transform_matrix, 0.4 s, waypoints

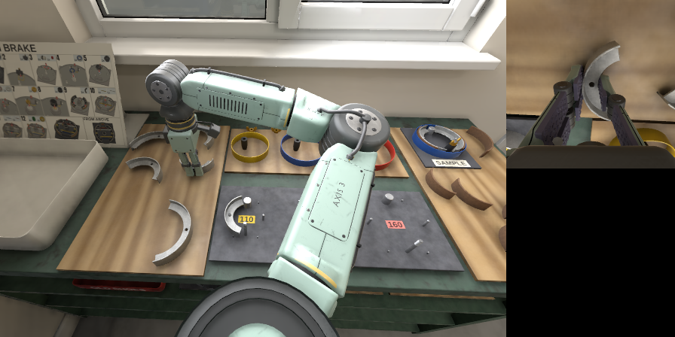R 643 183 34, 0 0 -100, 100 6 0, 19. Base. Camera 235 3 489, 67 3 -74, 4 -100 0
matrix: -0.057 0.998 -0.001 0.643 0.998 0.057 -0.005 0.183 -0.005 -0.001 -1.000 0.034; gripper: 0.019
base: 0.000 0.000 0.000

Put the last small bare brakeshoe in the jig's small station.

matrix: -0.057 0.998 -0.001 0.643 0.998 0.057 0.003 0.173 0.003 0.000 -1.000 0.094; gripper: 0.000
